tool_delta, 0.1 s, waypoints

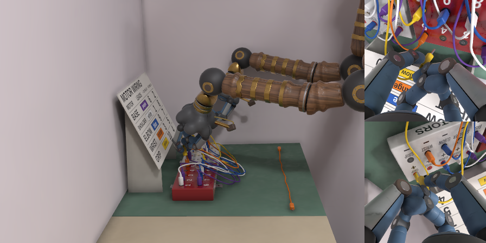R 73 481 1780, -49 84 -24, -76 -55 -36, 0, tips 0 17 152, 11 0 177, 0 -24 112, -17 0 180. L -20 484 1523, -34 83 44, 51 55 -66, 0, tips 0 -16 153, 14 0 179, 0 24 112, -13 -1 178. Base. Camera 600, -2 25 97, 100 6 0

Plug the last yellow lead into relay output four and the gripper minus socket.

R499492514500500498501t500503496i497500497m500498501r504500498 L500508514501500500501t500496497i492500496m500501500r507500496 B500500500
